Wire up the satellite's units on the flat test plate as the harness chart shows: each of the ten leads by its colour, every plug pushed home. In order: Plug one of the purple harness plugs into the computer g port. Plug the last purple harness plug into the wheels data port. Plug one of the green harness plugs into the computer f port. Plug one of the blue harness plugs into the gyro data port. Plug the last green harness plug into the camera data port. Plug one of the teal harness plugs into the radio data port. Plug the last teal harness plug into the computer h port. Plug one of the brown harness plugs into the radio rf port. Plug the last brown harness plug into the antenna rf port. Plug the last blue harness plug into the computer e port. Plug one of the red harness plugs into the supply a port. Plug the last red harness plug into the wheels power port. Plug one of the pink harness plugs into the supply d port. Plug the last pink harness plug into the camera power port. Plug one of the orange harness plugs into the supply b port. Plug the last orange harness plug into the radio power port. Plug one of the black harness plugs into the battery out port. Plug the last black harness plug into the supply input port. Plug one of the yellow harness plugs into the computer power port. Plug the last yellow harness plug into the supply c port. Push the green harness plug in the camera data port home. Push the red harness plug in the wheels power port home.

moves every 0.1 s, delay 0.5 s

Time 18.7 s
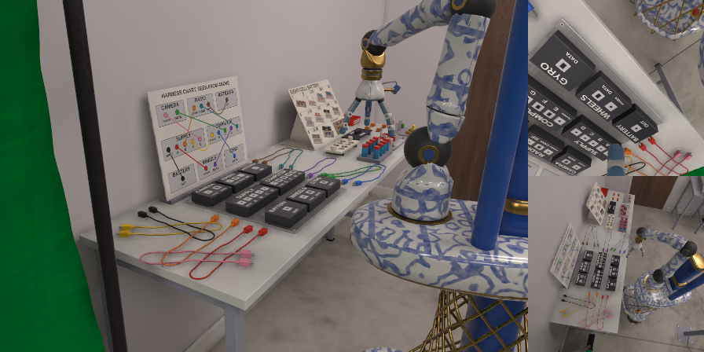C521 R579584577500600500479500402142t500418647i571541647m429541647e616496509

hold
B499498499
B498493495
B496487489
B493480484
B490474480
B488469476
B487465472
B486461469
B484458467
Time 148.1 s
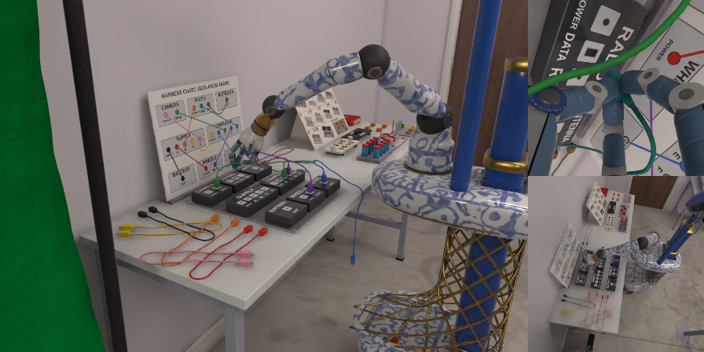C521 R477623606451582530431442545006t500494644i512505646m487505646e576533562

R501501500502498501500
R502503500504496502500
R501503500
R500503500
R500503500
R500503500
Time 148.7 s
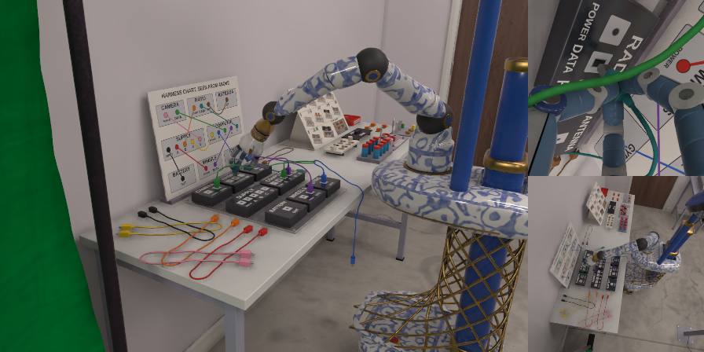C521 R477626605451582530432442545006t500494644i512505646m487505646e575535562

R501503500
R500503500
hold
hold
hold
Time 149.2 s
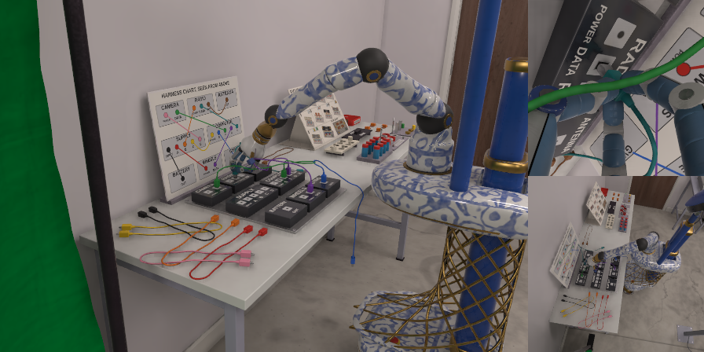C521 R478627605448580531431440540006t500494644i512505646m487505646e575535562

R500503500t500517489i472486479m528486479
R500506500t500518488i471485478m530486478
R500507501i470485477
R500507501
R500509500i470484477m530485477
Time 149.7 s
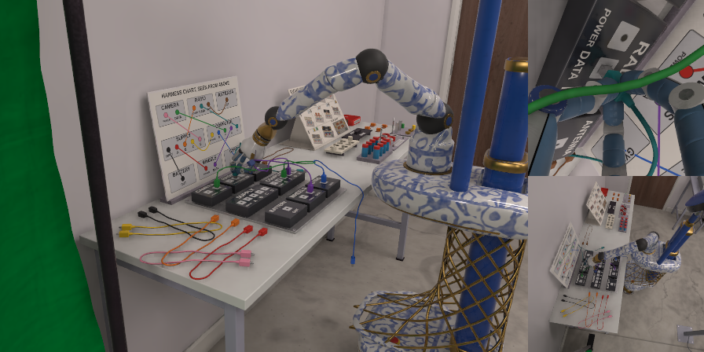C521 R478628605448580531431440540006t500494644i512505646m487505646e575535562

R500510500
hold
R499506501
hold
hold
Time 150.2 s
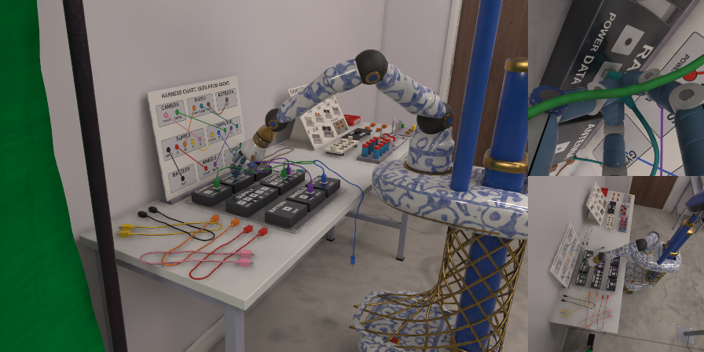C521 R478630605448579531432439540005t500496643i512506646m487505646e574536562

R500503500t500513491i473486480m527486480
R500501500t500501498i486493491m514494491
R500500500t500486503i502502499m498503499
Rt500481503i508506500m492507500
R501500500t500481504i509507501m492508501
Rt500491501i508506501m493507501
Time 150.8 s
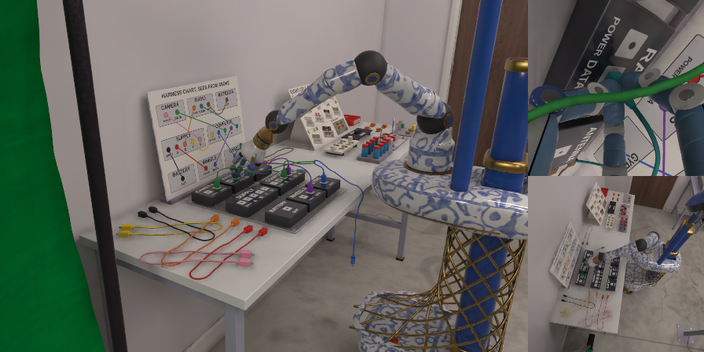C521 R478631605448579531432439540005t500496643i512506646m488505646e574537562

R500498500t500495501i503502500m497502500
R500498500t500496501m500499500
R500495500t500496501i499499500m501499500e502499497
R501491500t500497501e503498496
R500487500t500500501
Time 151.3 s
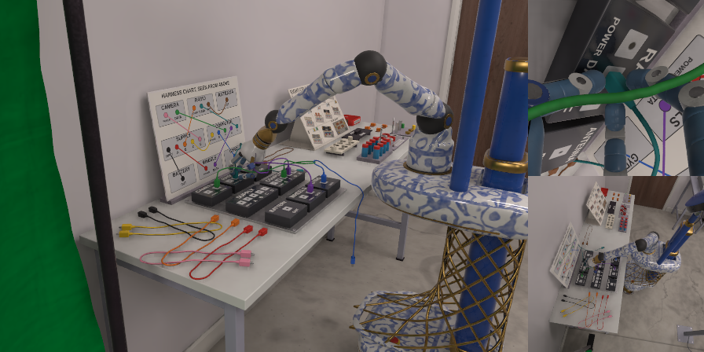C521 R478631605448580531431440540025t500480646i518510646m482510646e574536562

R500484500499500499500t500502500
R499480501497500494500
R499476501494500489500
R499471501490500485500
R498466502488500481500
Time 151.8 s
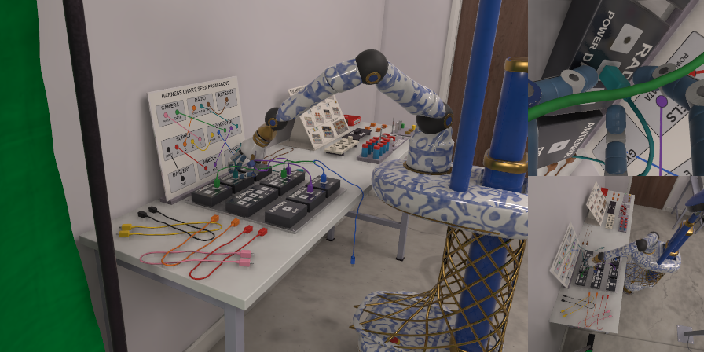C521 R478629605448580531431440540033t500475646i521512646m479512646e575536561

R498464502488500480500
R498466502488500480500
R499470502489500482500
R500477503491500486500
R501487502495500492500
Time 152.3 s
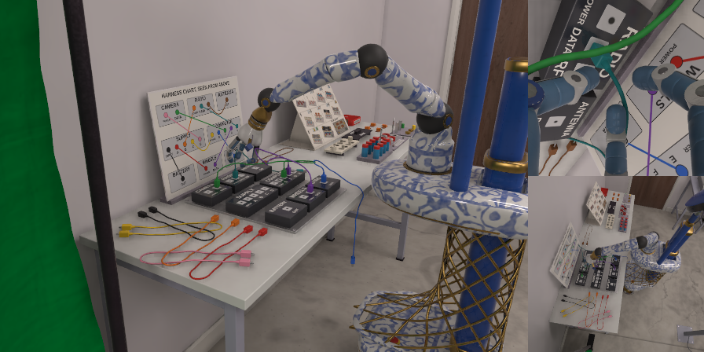C521 R478619605458587526425450544031t500476647i520512646m480512646e575532566

hold
R500500499499500499500
hold
hold
R508496507499499499500
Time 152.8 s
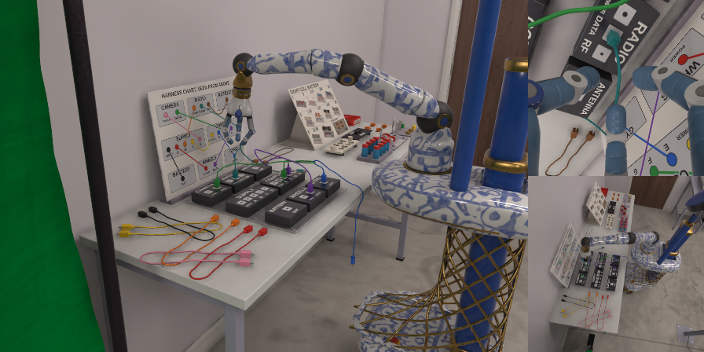C521 R478600605492599506414490550031t500477647i520512646m480512646e563542587

R517493515500497496500
R526494524500495493500
R532498530500493490500
R538499534499491486500
R540500535499489484500
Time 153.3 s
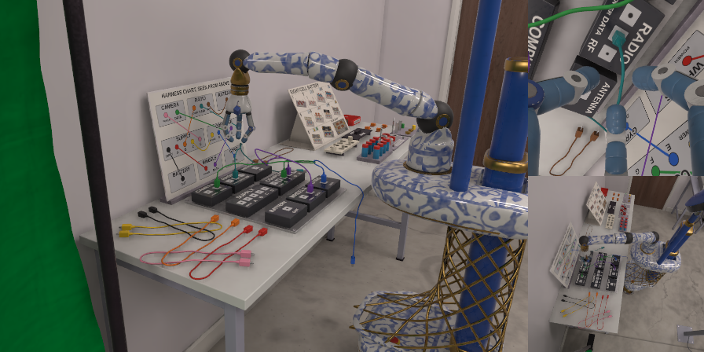C521 R478599605495600504414493551031t500477647i520512646m480512646e561545590

R540502537498488482500e497506516
R540504536497488481500
R539510536496487480500
R538516535496487480500
R534527531495489481500
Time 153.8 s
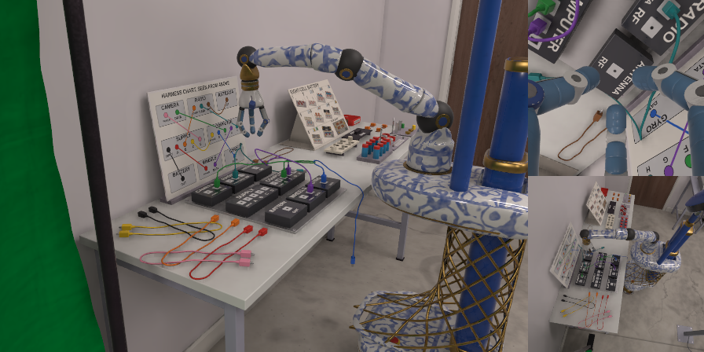C521 R491598617506600503410504543031t500477647i520512646m480512646e565537593

R529536526494490482500
R521542519495491484500
R513543513496492487500
R507539507496494490500
R504535504497496493500
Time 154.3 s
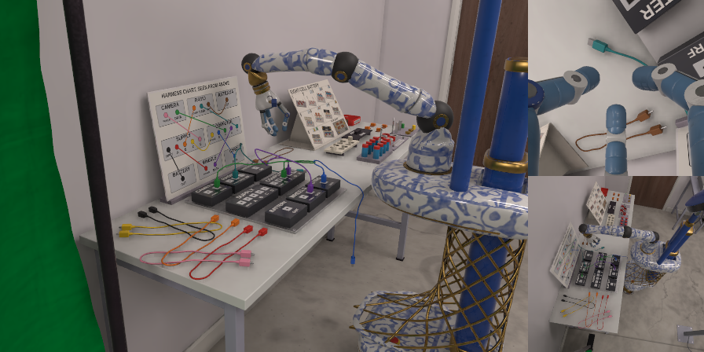C521 R513600636537593502409536520031t500477647i520512646m480512646e563541602

R504528502498498496500
R504521500499499498500
R503512500
hold
hold
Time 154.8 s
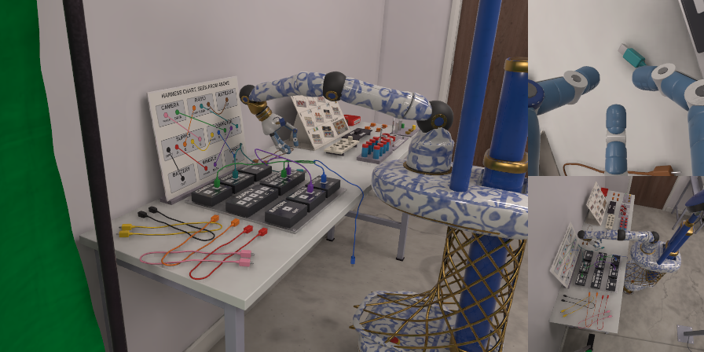C521 R525622647562578502422562500031t500477647i520512646m480512646e558558610

hold
hold
R507507501t500503500i498499500m502499500
R513515501t500503499i496498499m503498499e500493487
R514518501500499500500t500511496i487493494m513492494
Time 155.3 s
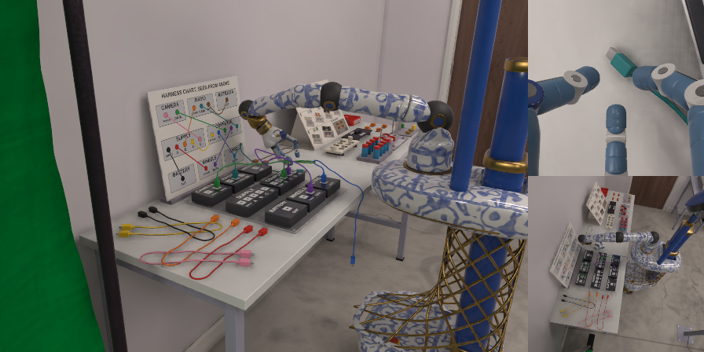C521 R527632648566575502425566497031t500477647i520512646m480512646e557565611

R510517500t500501500i499500500m500499500
R506515500t500507497i491495496m509495496
R503511500t500496502i505503503m496503503
R501506500
Ri506505504m495504504
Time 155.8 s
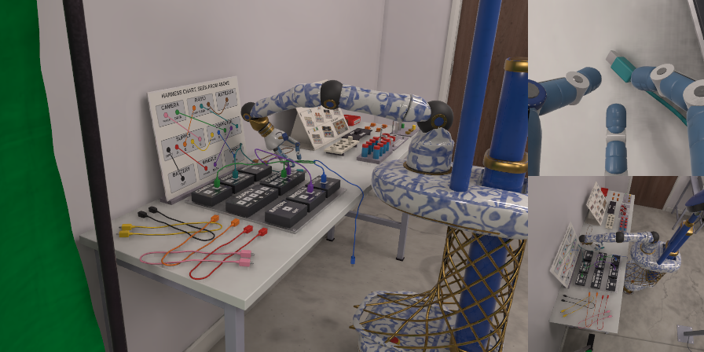C521 R529634648566575502425566497029t500478647i520511646m480512646e556563609

Rm497502502
Ri501500500m499501500
Rt500502500i497499500m503498500
R501501500t500505500i495497500m505497500
R501502500
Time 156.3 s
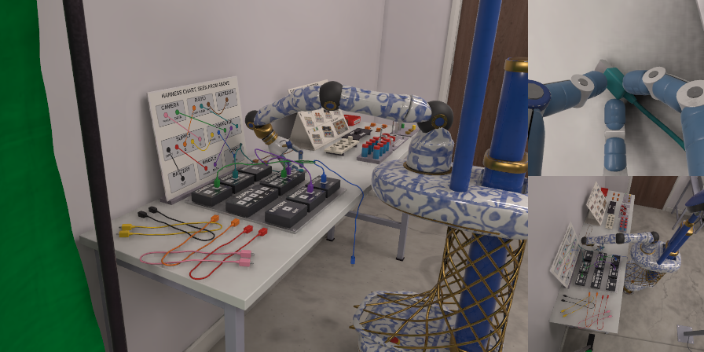C521 R533642648566575503425566496020t500482646i515508645m485509645e556564607

Rt500504500i495497500m505497500
R500501499t500504500i500501499m501500499
R500501499t500504500i500501499
Rt500501499i496499498m505499498
Rt500503498i491496497m509497497
Rt500506496i487494494m513494494
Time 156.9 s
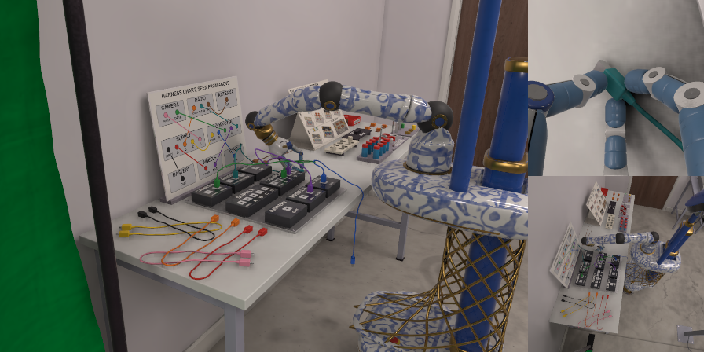C521 R533642648566575503425566496018t500483646i515508647m485508647e556564607

R500498500i487494494m513494494
R500495500i487495494m513495494
R501491500
R501488500t500503499i487496494m514496494
R500485501i486497494m514496493
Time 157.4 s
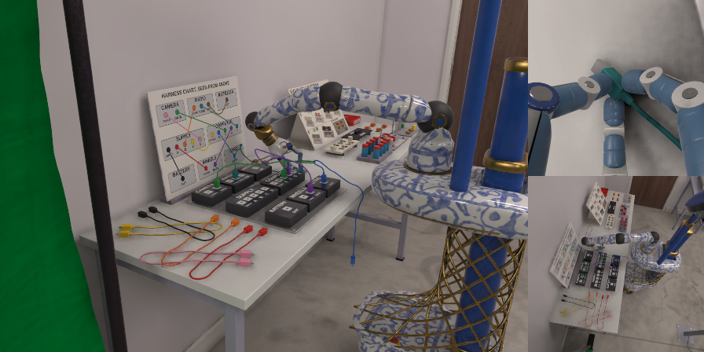C521 R533643648566575503425566496011t500488646i513506646m487506647e556564607

R500485501
R500490500i486497493
hold
Rm514497493
Rt500502499
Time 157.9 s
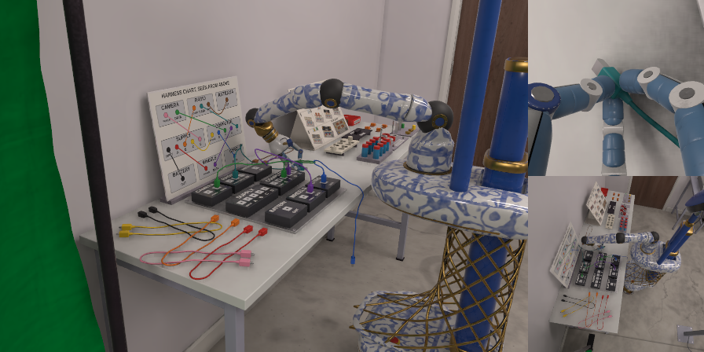C521 R533638648565576503425566496009t500490644i513505646m487504647e556562606

Rt500504498i483496491m517495491
Rt500509495i477492486m523492486
R500499500t500510495i476491485m524491485
R500498500m525491484
Rt500508496i475492485
R500499500t500507496
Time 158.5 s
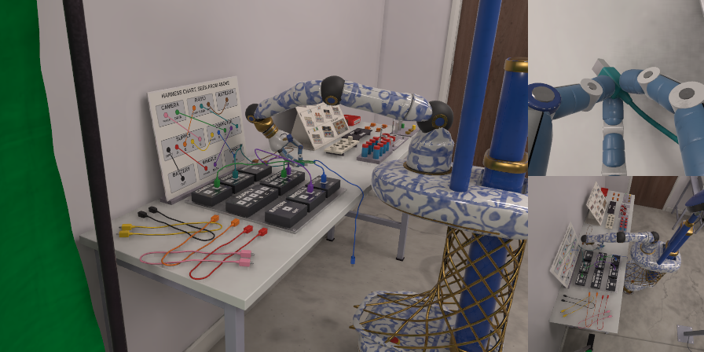C521 R533635648566575503425566496009t500490644i513505646m487504647e557559606

R500499500i475492484
Rm525492484
hold
Rm526492484
Rt500506497i474492484
R500498500500500501500
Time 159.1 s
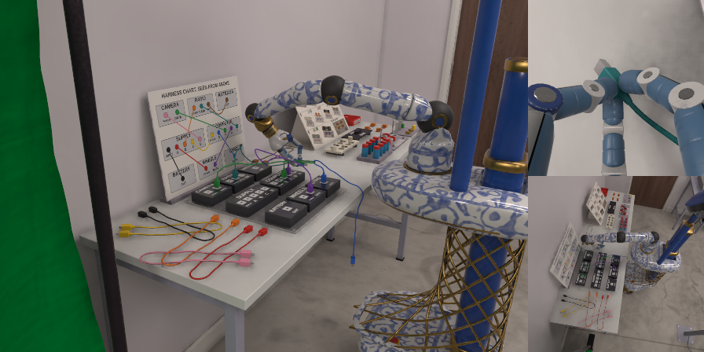C521 R533635648566575503425566496007t500492644i512504646m487504646e557559606

R501492500498499503500i474493484
R501486500494497505500m526493484
R500483499490495509500
R500483498487494512500
R501483496486492515500t500505497
R501485495485490517500
R500487492484490519500t500505498e521464504
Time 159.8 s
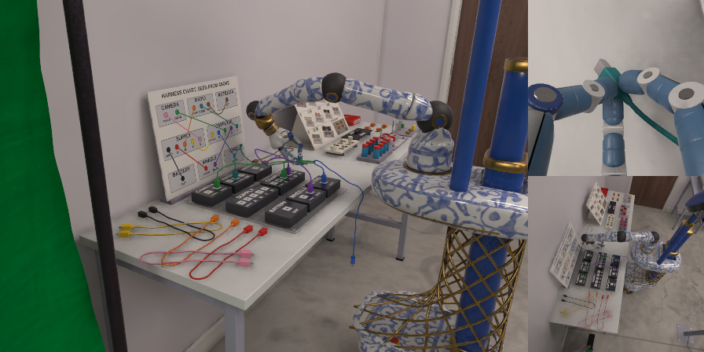C521 R533632648563577502423563494007t500492644i512505646m487504646e558557606

R499489492485490519500
R499491490486489519500
R500493490486489520500t500504498
R499495489487489521500
R499497489489489521500i473493483m527493483
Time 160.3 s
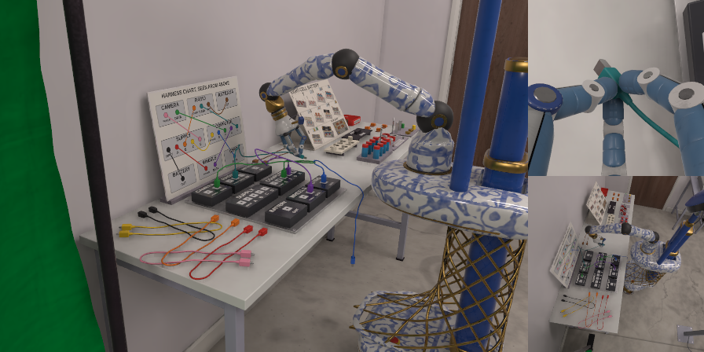C521 R533624645542590488412537468007t500492643i512505646m488504646e565538608

R499498488490489522500
R499499488490489522500
R499500488490489523500
R499500487491490523500t500503498
R499500486493491522500t500503499
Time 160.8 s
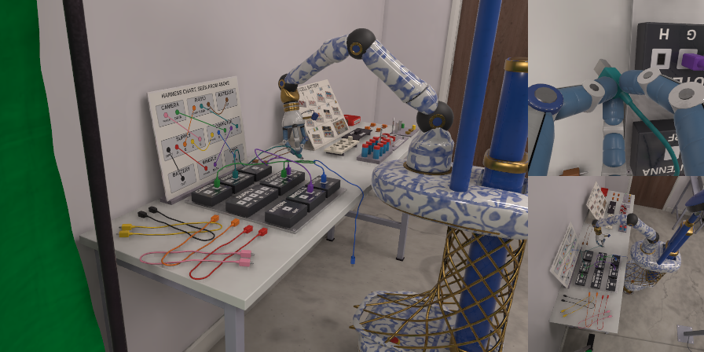C521 R531621639511595470416493446007t500492644i512505646m488504646e578523612

R499500485494492521500i473494483
R498501486495493518500t500503499e508497509
R498502489497495513500
R499508493498497507500m528494483
R500513497t500502499
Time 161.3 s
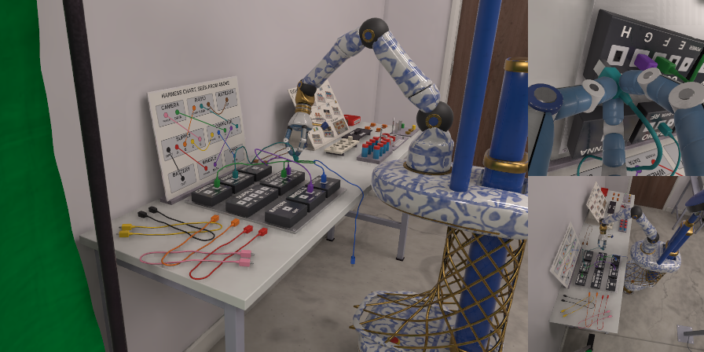C521 R530621632483588455437455436007t500492644i512505646m488504646e589515619

R500510500499500501500
Rm528494482
R501500500
hold
R500500500i472494482
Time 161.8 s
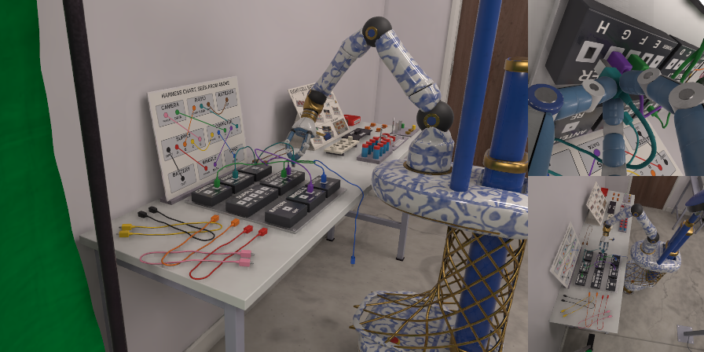C521 R529623625466577446460436434007t500492644i512505646m488504646e593514624

R500502500500499502500
R500503501499498503500
R500504501
R500503500
R500503500
R500503500
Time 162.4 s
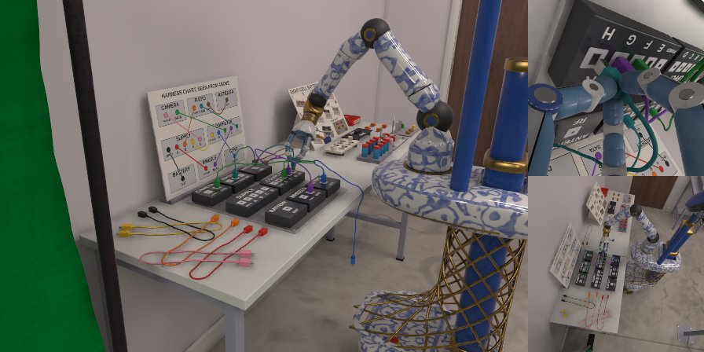C521 R529625625465576445460435435007t500492644i512505646m488504646e592516626

R500503500
R500503500m529495482
R500502500
hold
hold
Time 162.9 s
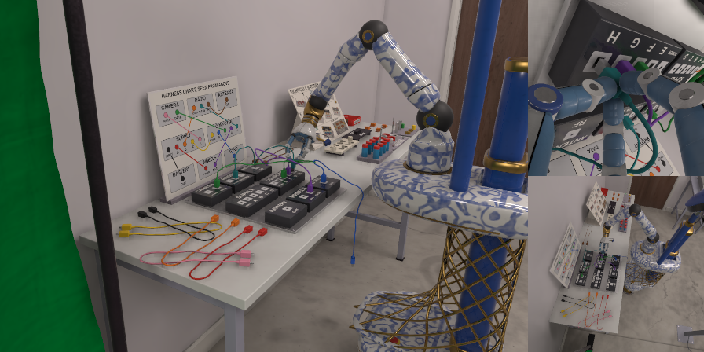C521 R529627626464575444463434435007t500492644i512505646m488504646e591517627

R500503500t500506497i465489472m536489472
R500506500t500507497i464488471m537488471
R500507500i465489473m536490473
R500507500t500506497
R500509500
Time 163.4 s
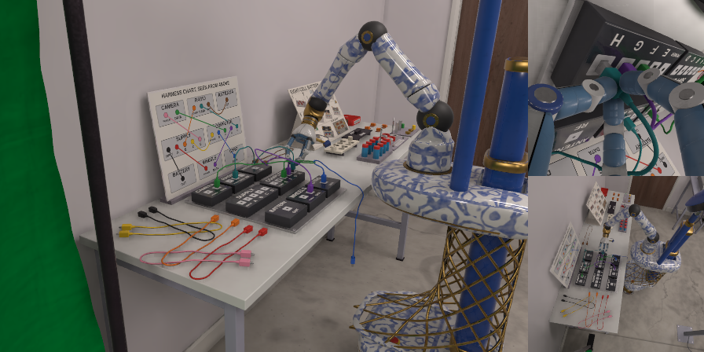C521 R528628626464575444463434435007t500492644i512505646m488505646e590518628

R500509500
R500507499t500504498
R500506499501500500500
hold
Rt500503499i465488473m536489472
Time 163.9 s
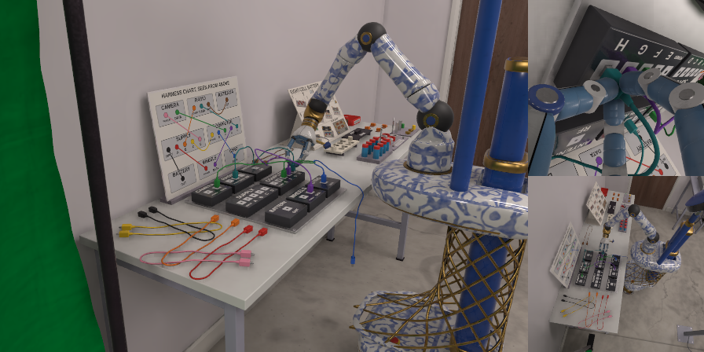C521 R529630626464575444463433435006t500493644i512505646m488505646e590519629

R500505500t500502499i474488481m527488481
R500503500t500501500i489497495m511497495
R500502500t500499500i500500501m500500501
R500501500t500499500i501501500m499501500
Rt500497500
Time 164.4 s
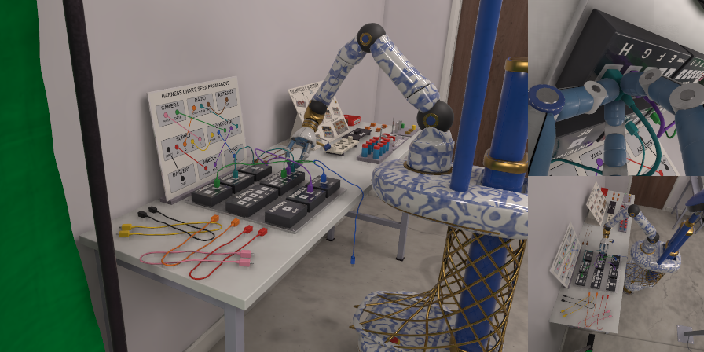C521 R529631626464575444464434435006t500494643i512506646m488506646e589519629

R500500500t500497500i501501499m499501499
R500499500t500492501i504503500m496503500
R500498500t500488502i508505500m493505499
R500496500t500489502i507504500
R500494500t500492502i503502500m497503500
R500491500
R500487500t500498501
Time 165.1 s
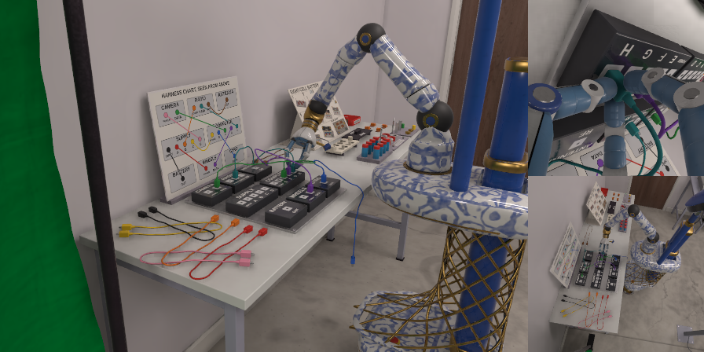C521 R529631626464575444464434434012t500491643i514508646m485507647e589519629

R500484500501500499500m501500500
R500481499506500496500t500499500
R500477498512499492500t500499500
R499471498517500489500
R498466498520500486500
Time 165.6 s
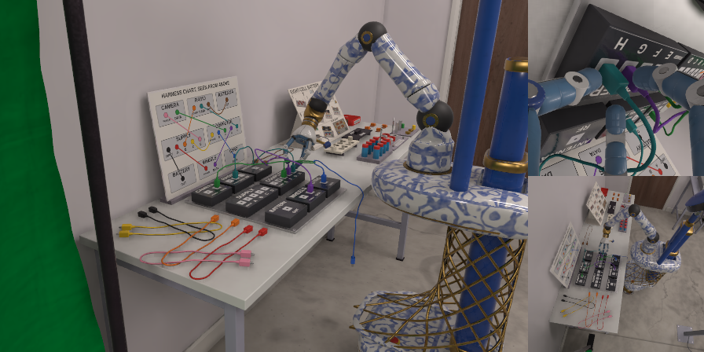C521 R529628626464575445463434434031t500478646i521512646m479512646e591518628

R498464497522500485500
R498465497522500486500
R498469498520500488500
R499476499516500490500
R499486500509500493500
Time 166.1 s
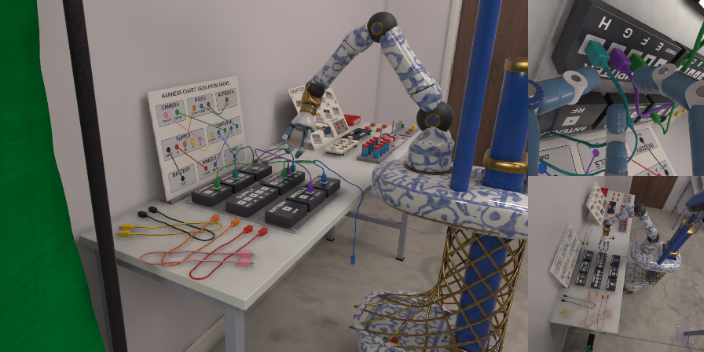C521 R529619626471584454459446427031t500477646i520512646m480512646e596509617

R499495500504500497500
hold
hold
R496496511498503501500e495503501
R490493523497507502500
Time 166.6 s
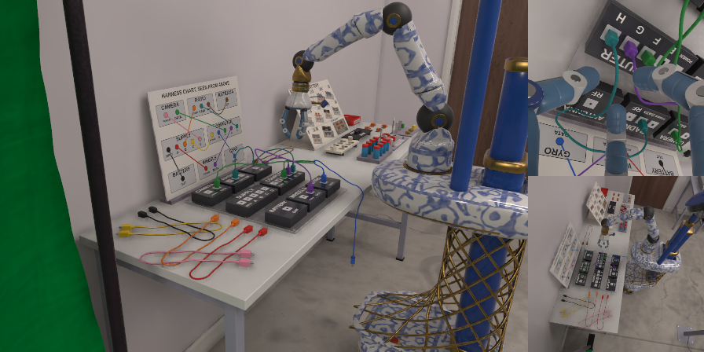C521 R529601626493599491451489414031t500476646i520512646m480512646e600504601

R485495534495512504500
R482499541492516506500
R481500545490519506500
R480500546489522506500
R481501545487523506500
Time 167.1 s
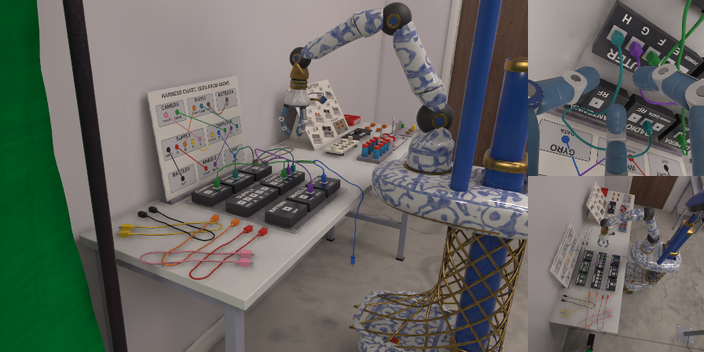C521 R528599627495600493449492415031t500476646i520512646m480512646e599505600

R482502543486523506500
R483504541485523506500
R483506539484522505500
R484511538483522504500
R484517537483521503500
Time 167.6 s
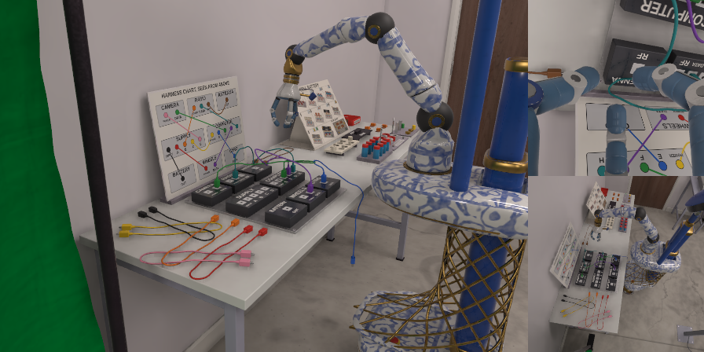C521 R518597648483597482426475437031t500476646i520512646m480512646e590512613

R485525534482520503500
R487532531481520502500
R489540526481519501500
R492544520482517501500
R495543512485514501500
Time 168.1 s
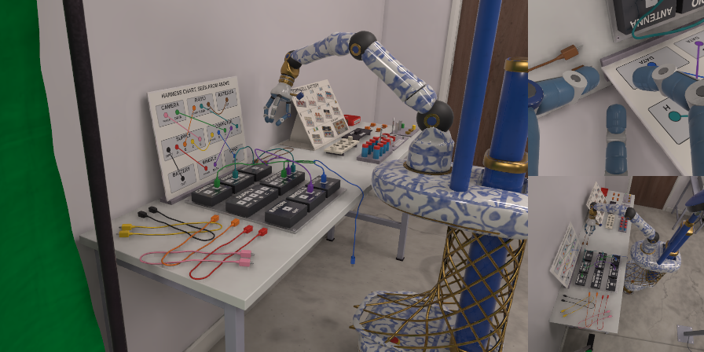C521 R509599668467589467412459476031t500476646i520512646m480512646e583528633

R497539506488510501500
R497531501492506501500
R497524499496504500500
R498513498
R499504499
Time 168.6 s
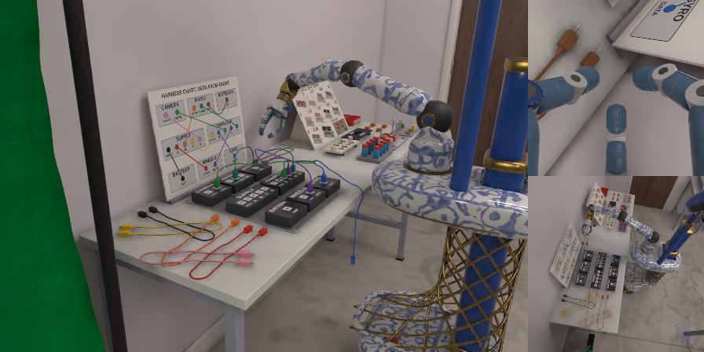C521 R501615684452575454412458523031t500476646i520512646m480512646e581554652

hold
hold
R493505494
R486511489
R484515488
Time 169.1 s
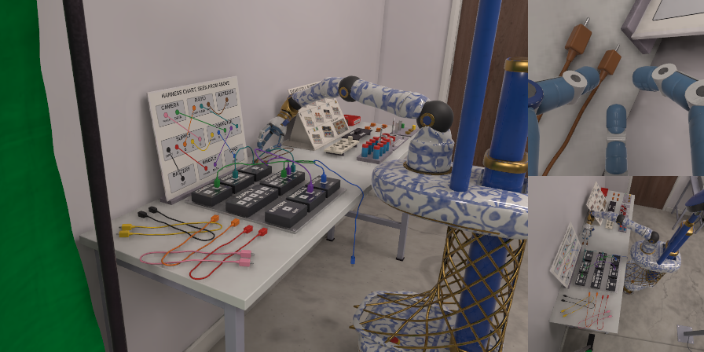C521 R499632686446567450417463541031t500476646i520512646m480512646e581566656

R488516491500499501500
R492515494
R496512497
hold
R500501500
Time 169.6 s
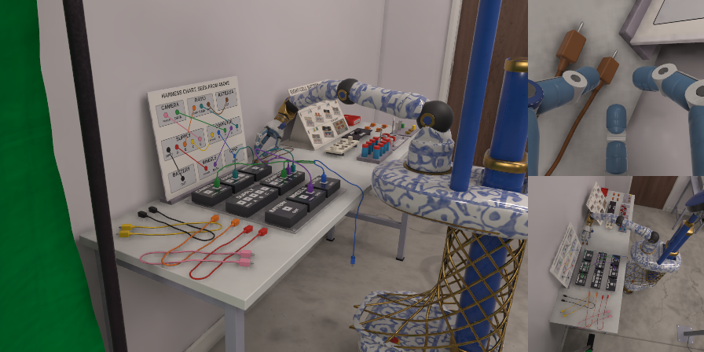C521 R495636683446567450417463541031t500476646i520512646m480512646e580568655

hold
R500500500
Rt500502500i498499500m502498500
R500501500t500504500i496498500m504497500
R500502500
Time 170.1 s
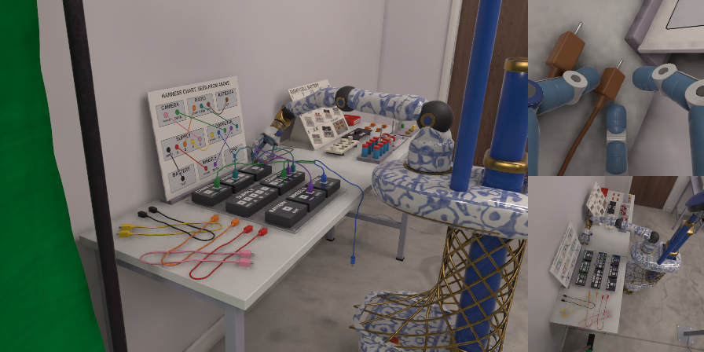C521 R492641680446567449416463540031t500477646i520512646m480512646e578575655

R500502500t500504500i496498500m504498500
R500502500t500504500i496498500m504498500
R500502500t500503501i496498500m504498500
R500502500t500503501i496497500m502499500
Rt500498501i496497500m499500500
R499502500t500497500i496497500
Rt500501499i499499499m503497498
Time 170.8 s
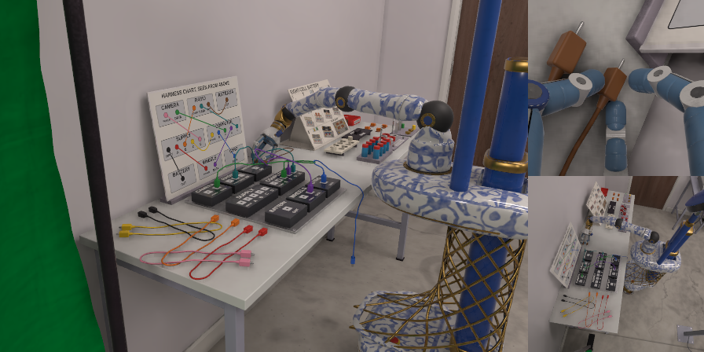C521 R492642680446567449417463540023t500481646i517510646m483510647e578575655

Rt500505499i496498497m507495497
R500499500t500508497i493496495m511493495
R500496500t500509497i492495495m511492494
R500492500t500507497i496498498m508492495
R500488500t500505498i499500500m506493496
